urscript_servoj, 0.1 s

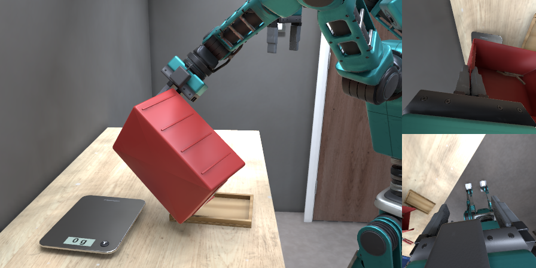R joints 127 -2 -95 67 -53 98 -109, 402 75 354, 0 0 -100, 0 -100 0, 94. L joints 9 132 -24 120 -109 56 -23, 377 562 250, 35 62 -70, -74 -27 -61, 7. Torso joints 238. Camera -342 1033 482, 72 -61 -32, -65 -76 0
servoj([2.2205, -0.0432, -1.6590, 1.1726, -0.9260, 1.7159, -1.9062]) # right
rq_move(0) # right
servoj([0.1488, 2.3074, -0.4163, 2.0892, -1.8969, 0.9794, -0.4042]) # left
rq_move(236) # left
set_torso([0.238])

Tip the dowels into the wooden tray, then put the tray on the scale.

servoj([2.2207, -0.0412, -1.6585, 1.1732, -0.9257, 1.7165, -1.9073]) # right
servoj([-0.0164, 2.2842, -0.2725, 2.1049, -1.9742, 1.1256, -0.3018]) # left
rq_move(255) # left
